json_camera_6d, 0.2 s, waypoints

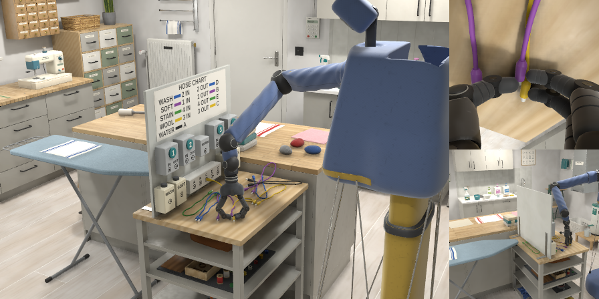R 40 322 2585, 5 98 18, 100 -6 3, 11, tips 0 -19 158, 15 12 160, -15 17 159. Base. Camera 1134, -2 -95 -32
{"arm": {"position": [0.040, 0.322, 2.585], "rotation": [-0.043, -0.181, 0.983, 0.998, -0.056, 0.033], "gripper": 0.011, "thumb": [0.000, -0.019, 0.158], "index": [0.015, 0.012, 0.160], "middle": [-0.015, 0.017, 0.159]}, "base": [0.000, 0.000, 0.000]}

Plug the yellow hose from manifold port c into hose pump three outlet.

{"arm": {"position": [0.040, 0.323, 2.586], "rotation": [-0.043, -0.178, 0.983, 0.998, -0.056, 0.033], "gripper": 0.000, "thumb": [0.000, -0.007, 0.152], "index": [0.015, 0.000, 0.154], "middle": [-0.015, 0.008, 0.155]}, "base": [0.000, 0.000, 0.000]}
